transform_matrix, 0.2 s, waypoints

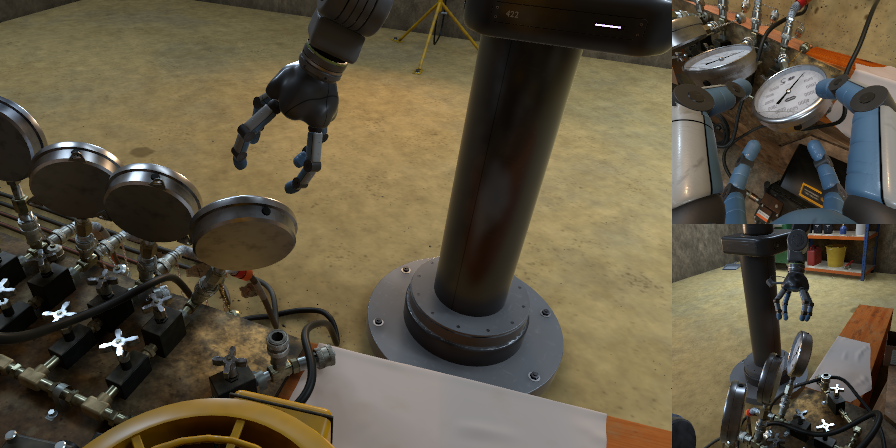R 390 -295 623, 15 -41 -90, 48 83 -29, 92, tips 0 -54 147, 53 0 147, 0 53 147, -53 0 147. Camera 962 42 993, -75 -31 -59, -40 92 2
matrix: -0.863 0.480 0.155 0.390 0.386 0.826 -0.411 -0.295 -0.325 -0.295 -0.899 0.623; gripper: 0.092; thumb: 0.000 -0.054 0.147; index: 0.053 0.000 0.147; middle: 0.000 0.053 0.147; ring: -0.053 0.000 0.147

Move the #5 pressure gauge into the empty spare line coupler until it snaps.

matrix: -0.977 0.177 0.120 0.419 0.109 0.894 -0.434 -0.271 -0.184 -0.411 -0.893 0.609; index: 0.054 0.000 0.147; middle: 0.000 0.054 0.147; ring: -0.054 0.000 0.147
